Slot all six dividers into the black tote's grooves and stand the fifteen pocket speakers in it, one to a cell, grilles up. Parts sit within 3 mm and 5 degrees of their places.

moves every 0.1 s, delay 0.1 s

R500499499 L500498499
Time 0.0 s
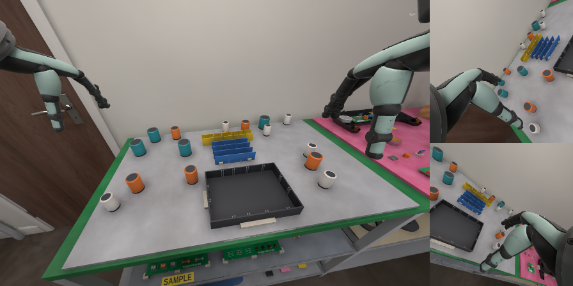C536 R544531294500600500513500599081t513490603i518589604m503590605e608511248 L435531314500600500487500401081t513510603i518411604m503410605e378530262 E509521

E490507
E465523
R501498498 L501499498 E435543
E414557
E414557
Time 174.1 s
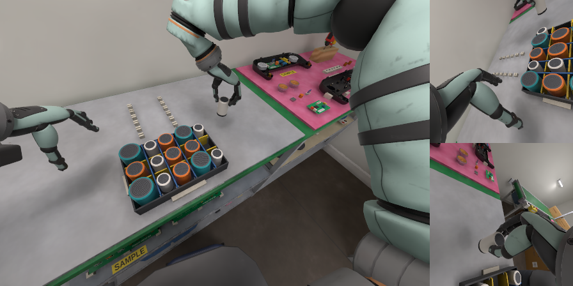C552 R511571340500600501599500487027t513518604i518558605m504558605e547507304 L435569293499600501494501400081t513511603i518414605m503411606e377523221 E483538

R481499455499507500500
R483499461499505500500
R487499470499504501500
R494499483
hold
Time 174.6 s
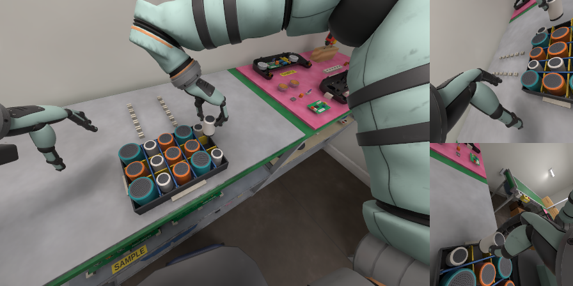C553 R501571318500600501597500477027t512518604i518558605m504558605e545507303 L435568292498600500494500400081t513511603i518414605m503411606e377523221 E483538

hold
R501499499
hold
hold
hold
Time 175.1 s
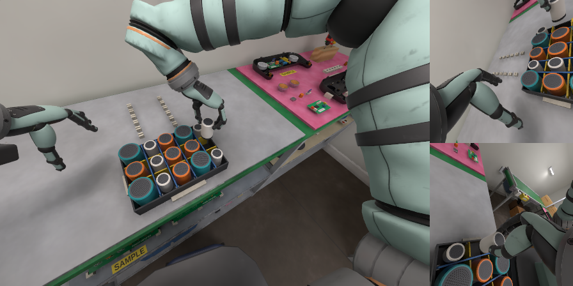C553 R501571317499600500597501477027t512518604i518558605m504558605e545507303 L435568292498600500494500400081t513511603i518414605m503411606e377523221 E483538

hold
hold
R502499500
L502499500
hold
hold
L501498499
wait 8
R501511499499500499500
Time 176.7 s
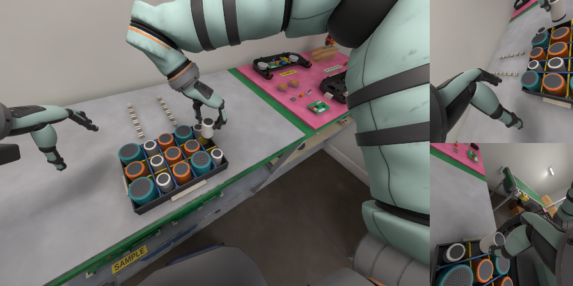C553 R501571317499600500597501477027t512518604i518558605m504558605e545507303 L435568293498600500494500400081t513511603i518413605m503411606e377523221 E483538

R501523499499500498500
R501531499499500498500
R501533499
R501526499t500517496i500490497m500493497
R502516498t500514497i500492498m500494498
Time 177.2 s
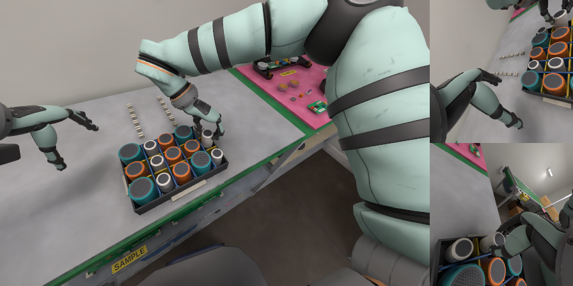C553 R501584317502600498597497476027t512518604i518558605m504558605e542515307 L435569293498600500494500400081t513511603i518413605m503411606e377523221 E483538

R502507498t500505499i500497499m500498499
R501502499t501500500i499501500m500501500
Rt500499500i499502500m500501500
R501499500t500498500i500502500m500502500
Rt500498500i500502500m500502500
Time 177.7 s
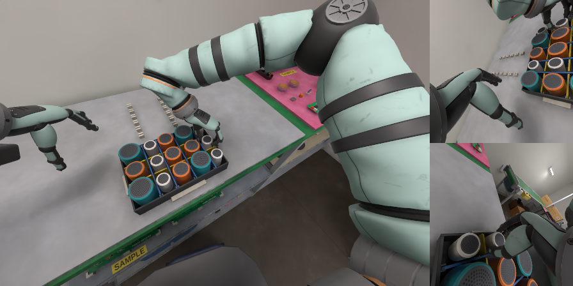C553 R501589317502600499597498477030t512517604i518559605m503559605e542519308 L435568293498600500494500400081t513511603i518412605m503411606e377523221 E483538

R501497499t501494500i500506500m500507500
R501489499t501493500i500506500m500507500
R503480500t500498500i500502500m500503500
R510471504t500496500i500505500m500505500
R519467510t500491500i500510500m500510500
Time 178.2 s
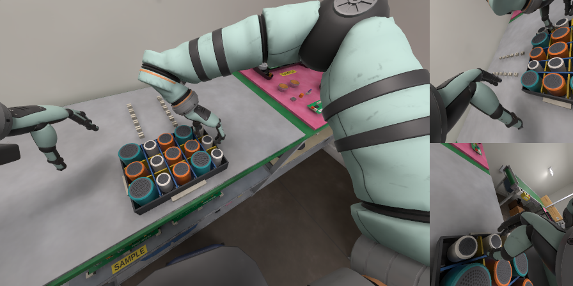C553 R501585317502600499597498477042t513511604i518565605m503566606e543516307 L435568293498600500494500400081t513511603i518412605m503411606e377523221 E483538

R531470517t500486500i500515500m500515500
R538476521t500483500i500517500m500517500
R536482520t500486498m500515499
R528486515i500508499
R516492508i500504499
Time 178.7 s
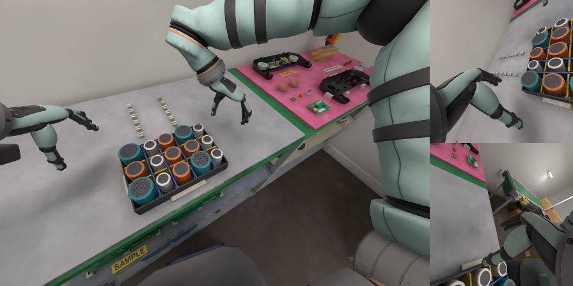C553 R516571327501600498597498477078t513494604i518585605m503585606e555505303 L435568293498600500494500400081t513511603i518412605m503411606e376523221 E483538

Rt500498500
hold
hold
R501498499
hold
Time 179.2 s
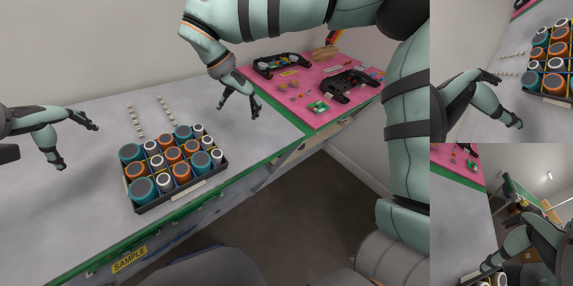C553 R520569329502600498597498477081t512489603i518589604m503589605e557504302 L435568293498600500494500400081t513511603i518412605m503411606e377523221 E483538

hold
hold
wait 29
L511502505500498500500t500490502i500505501m500504500
L522507512500496500500t500484502i500510501m500510500
L530511518500495500500t500484501i500511500m500511499
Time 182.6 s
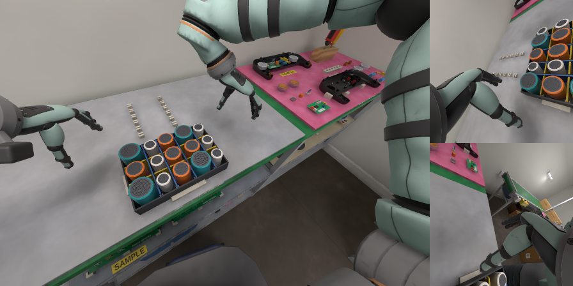C552 R520569329502600499597498477081t513489603i518589604m503589605e557503302 L438570295498600500496500400079t513506604i518416606m503413606e377523224 E483538

L536513522500494499500t500488500m500511500e523496549
L538513522500493499500t500491500i500507499m500512500e529497550
L537512521500493500500t500494500i500509500m500511500
L531510517500494500500t500493500i500504500m500501500
L523507512501496499500t500498500m500501500
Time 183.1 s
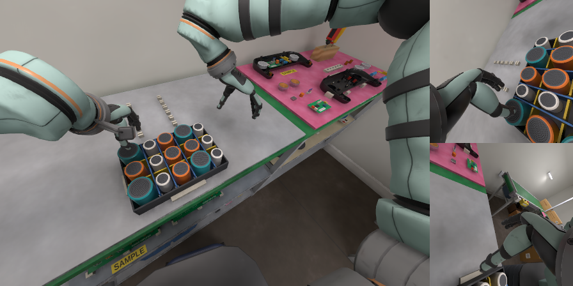C553 R520569329502600499597498477081t513489603i518589604m503589605e557503301 L456577306499600499508499400046t513489605i518430606m503431605e390521249 E483538

L512503506501498499500i500501500m500501500
L504500501t500494499i500506499m500505499
Lt500501500i500502500m500502500
Lt500498500i500502500m500502500
Lt500503500i500499500
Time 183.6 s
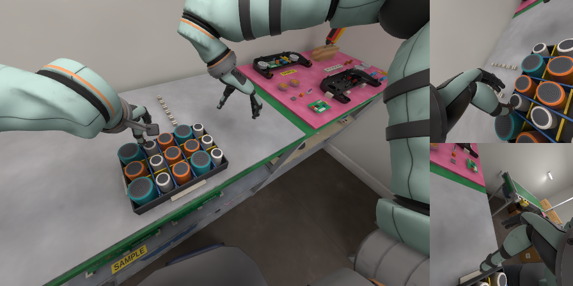C553 R520569329502600499597498477081t513489603i518589604m503589605e557503301 L461578309500600499511499401040t513485604i518434605m503432605e396521256 E483538

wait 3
Lt500501500
L499498498
hold
L500499499
hold
hold
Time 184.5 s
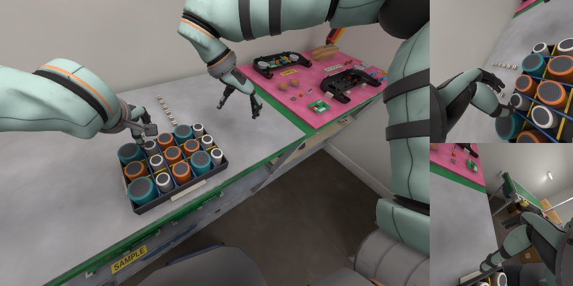C553 R520569329502600499597498477081t513489603i518589604m503589605e557503301 L460578309500600500511500401042t513488604i518433605m503433605e395521255 E483538

L501508499
L502518499t500497500i500502500m500503500
L501522499t500495500i500505500m500505500
L501520499m500505500
L501511499t500496500i500504500m500505500
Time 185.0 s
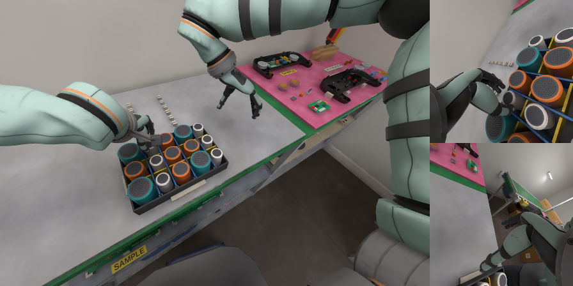C553 R520569329502600498597498477081t513489603i518589604m503589605e557503301 L461586309500600499511499401036t513485604i518436605m503437605e395525257 E483538

Lt500496500i500504500m500505500
Li500504500m500505500
Lt500501500i500504500m500501500
Lt500497500i500501500m500501500
Lt501489498i499504499m500503499
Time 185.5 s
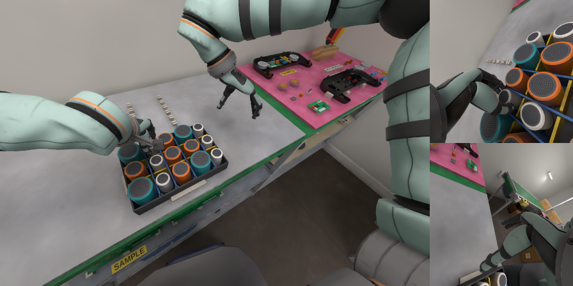C553 R520569329502600499597498477081t513489603i518589604m503589605e557503301 L461588309500600500511500401031t513484605i518441605m503441606e395527258 E483538

Lt501481496i499508498m500506498
Lt501480494i499511497m500507497
Lt501481495i500512497m501509497
hold
L501497499
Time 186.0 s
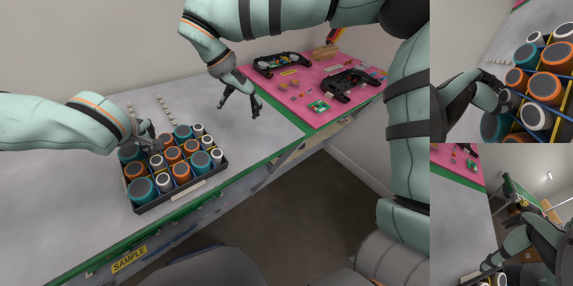C553 R520569329502600498597498477081t513489603i518589604m503589605e557503301 L461588309500600500511500401027t513480604i518441605m503441605e396527258 E483538

L501495498
hold
L500497497
hold
hold
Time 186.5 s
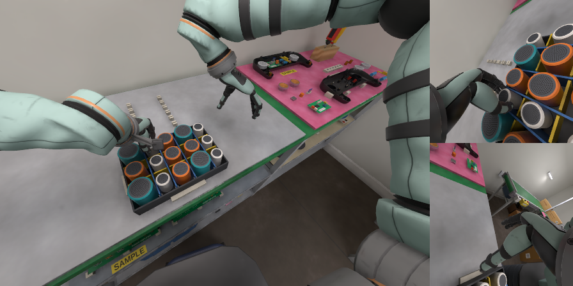C553 R520569329502600499597498477081t513489603i518589604m503589605e557503301 L461587308500600500511500401027t513481604i518441605m504441605e395526258 E483538

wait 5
L501499498
Lt501486497i499509498m500506498
L501500498t500495499i500503499m500502499
L501501498t500501500i500499500m500499500
Lt500501500m500499500
Lt500501500i500498500m500498500
